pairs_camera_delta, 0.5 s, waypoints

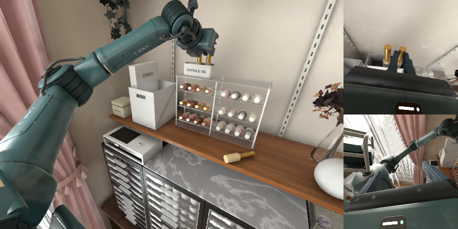R 237 -79 90, -97 7 25, 20 -44 88, 110. L 127 -218 545, 55 4 83, 80 27 -54, 15. Camera 371, 0 -89 -46

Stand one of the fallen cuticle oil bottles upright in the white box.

R: position x=+0 y=+0 z=+0 | L: position x=+0 y=+1 z=+2 rotation rx=+0.0 ry=-0.2 rz=+0.4 grip=+15
